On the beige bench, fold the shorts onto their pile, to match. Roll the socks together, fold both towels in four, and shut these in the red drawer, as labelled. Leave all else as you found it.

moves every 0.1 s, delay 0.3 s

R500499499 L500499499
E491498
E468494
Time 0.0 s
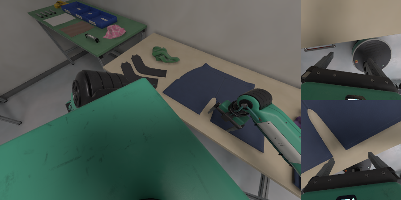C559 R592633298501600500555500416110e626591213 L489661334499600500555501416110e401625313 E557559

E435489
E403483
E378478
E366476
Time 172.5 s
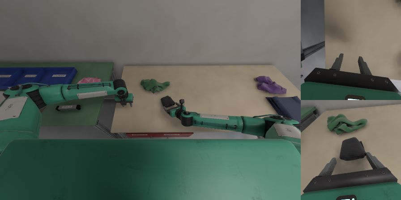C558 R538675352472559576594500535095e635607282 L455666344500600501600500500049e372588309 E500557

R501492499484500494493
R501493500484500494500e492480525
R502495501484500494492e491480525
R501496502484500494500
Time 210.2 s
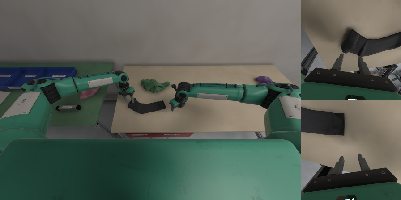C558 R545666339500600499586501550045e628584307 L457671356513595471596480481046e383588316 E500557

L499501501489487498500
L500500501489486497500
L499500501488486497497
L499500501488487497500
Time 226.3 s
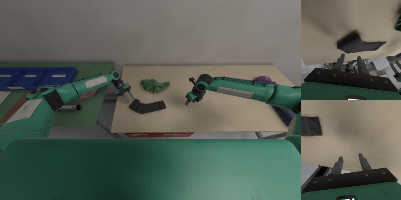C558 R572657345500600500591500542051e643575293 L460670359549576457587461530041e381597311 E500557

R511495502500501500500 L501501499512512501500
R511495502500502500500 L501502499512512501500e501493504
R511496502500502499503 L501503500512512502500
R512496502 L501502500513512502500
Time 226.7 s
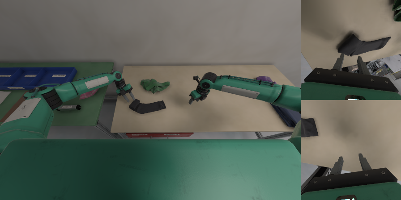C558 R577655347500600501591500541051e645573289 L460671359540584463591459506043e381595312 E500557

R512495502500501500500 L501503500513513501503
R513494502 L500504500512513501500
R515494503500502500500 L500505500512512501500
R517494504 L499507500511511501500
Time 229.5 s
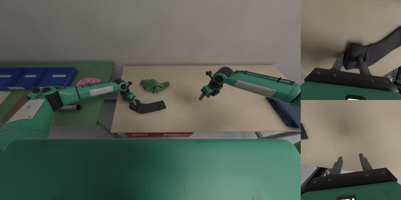C558 R595650351500600501594500535054e651568281 L461686360526596486584471455046e382597312 E500557

hold
hold
hold
hold
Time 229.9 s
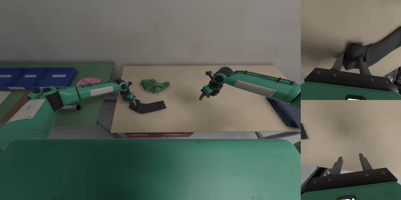C558 R595650352500600501594500535054e650568281 L461686360526596486584471455046e382597312 E500557

hold
L501499498499500498495
L502499498498500496488
L502499498498500494500
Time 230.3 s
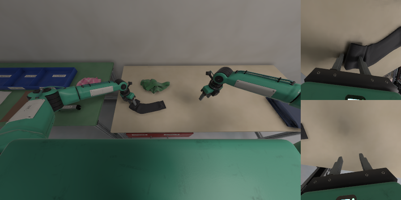C558 R595650351500600501594500535054e651568281 L461686360526596486584471455046e382597311 E500557

L503499497497500493495
L503498497496500493500
L502498498496500492497
L502499499496500492500
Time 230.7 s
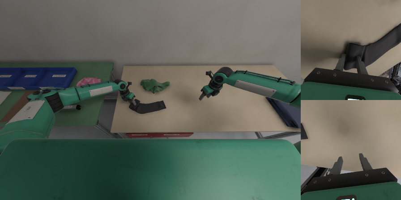C558 R595650351500600501594500535054e651568281 L461686359532593484582464456029e381598310 E500557

L502499498496500492497
L502498498496500492500
L501499498496500493497
L501499499497500493500
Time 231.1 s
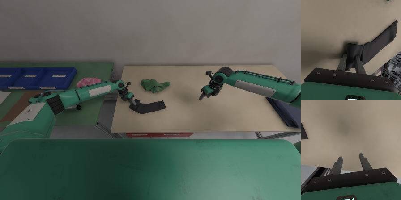C558 R595650351500600501594500535054e651568281 L463686359543588478577452459023e381601309 E500557

L501499498496500492497
L501499498496500492500
L501499499497500493500
L501499498497500494500
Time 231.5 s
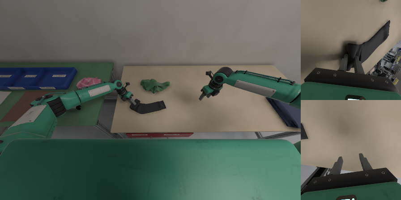C558 R595650351500600501594500535054e651568281 L463686359552581473571441462017e381604307 E500557

L500499498498500496500
L499499499499500498500
hold
hold
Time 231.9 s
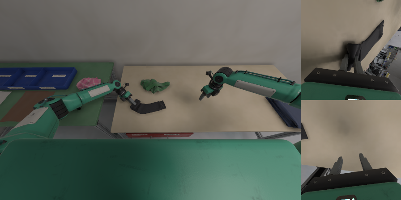C558 R595650351500600501594500535054e651568281 L464685358559574469565433465017e383607305 E500557

hold
L500499499500500500497
hold
hold
hold
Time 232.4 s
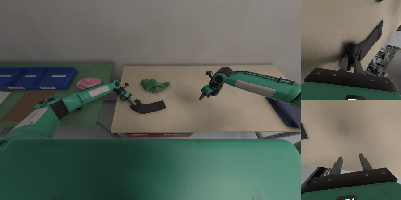C558 R595650351500600501594500535054e651568281 L464685358561573468564431465017e383608305 E500557

L499500499500500500493
L499500499500500500493
hold
L500499499
hold
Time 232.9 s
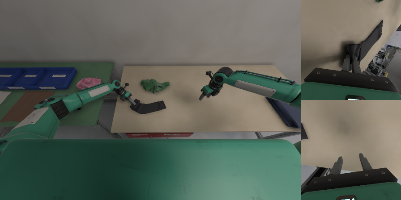C558 R595650351500600501594500535054e651568281 L464685358561573468564431466009e383608305 E500557

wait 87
L499498499502500503500
L499496499503500506500e497490505
L498493500504500508500
L497492500505500510500
L498493500506500511500
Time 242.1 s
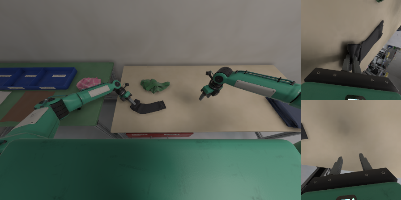C558 R595650351500600501594500535054e651568281 L464685358559574469565433465009e383607305 E500557

L498494500506499510500
L498494500506499511500
L498495499506499511500
L499495499506499511500
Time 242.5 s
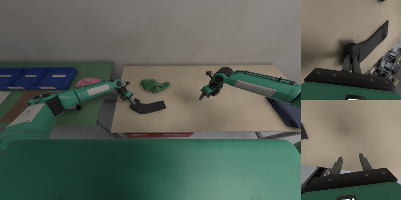C558 R595650351500600501594500535054e651568281 L463683358548584475574446461009e380601308 E500557

L498495500505499511500
L499495500505499511500
L499495499506499511500
L499496498506499511500e508490511
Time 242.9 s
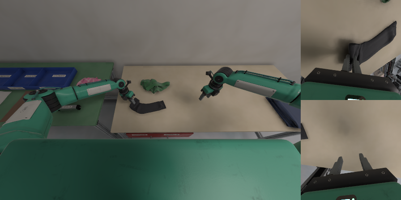C558 R595650351500600501594500535054e651568281 L463681359534593483583462458008e380597310 E500557

L499496499505499512500
L500496499505499511500
L499496499505499511500
L499497499504499509500
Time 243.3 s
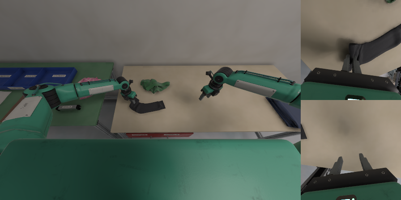C558 R595650351500600501594500535054e651568281 L463679359518598492588480457008e381592314 E500557

L500498499503499506500
L499499498502500503500
hold
L499499499
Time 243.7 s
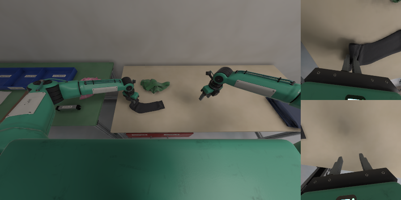C558 R595650351500600501594500535054e650568281 L463677359502600499591497458008e385590318 E500557

hold
hold
L500500499501499502500
L500500499502498506500
L500499498504498509500
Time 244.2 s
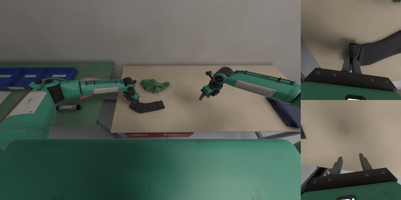C558 R595650351500600501594500535054e651568281 L463677359500600500591501458008e386590318 E500557

L500499498505497511500
L500499499505497511500
L500499499504497511500
L501499498504497512500
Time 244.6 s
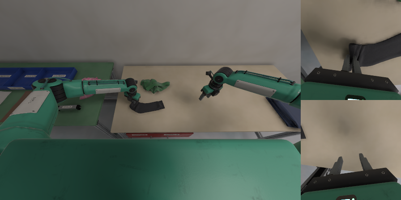C558 R595650351500600501594500535054e651568281 L463678359494600502591507460008e389590320 E500557

L501500498505497512500
L502500498505498512500
L502499498505498512500e524500509
L502499498505497511500
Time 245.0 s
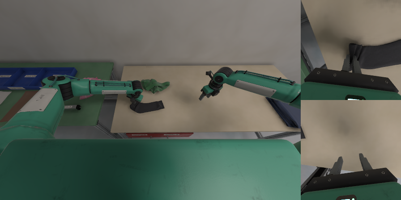C558 R595650351500600501594500535054e650568281 L463677358474596509590527465008e397590324 E500557

L503500498504497511500
L503501497503496512500
L503501497503495512500
L504502497504495511500
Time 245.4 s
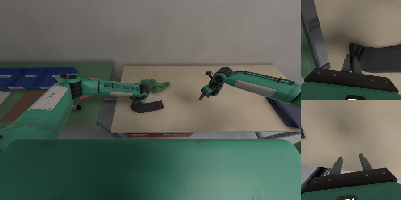C558 R594651351500600501594500535054e650568281 L465678358458589514585545472008e406591327 E500557

L505503497504496511500
L505503496503496512500
L506503496503495511500
L507504496502495508500
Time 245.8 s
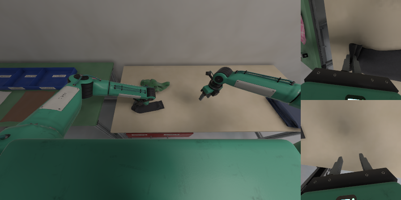C558 R594651351500600501594500535054e650568281 L466679357442580515577560480008e418594329 E500557

L507505496501496505500
L508506495501496502500e518505499
L509506494500496501500
L507504496500497500500
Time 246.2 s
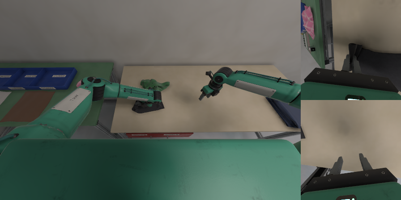C558 R594651351500600501594500535054e650568281 L469681356429569513568572487008e429598329 E500557

L505503497500498500500
hold
L500500499
hold
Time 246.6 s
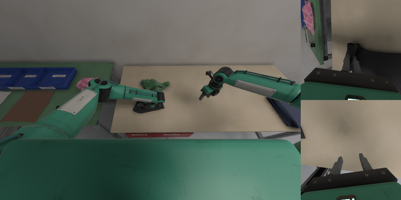C558 R594650351500600501594500535054e650568281 L473683354427567509567574491008e435600328 E500557

hold
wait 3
L500500499500500497500
L501500499500500493510
L502500499499500489500
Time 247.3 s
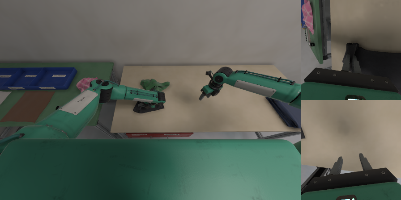C558 R594650351500600501594500535054e650568281 L474683354426567509567574492008e437601328 E500557

L503500499498500487505
L503500498498500486500
L504501498499500486504
L504500499499500486500
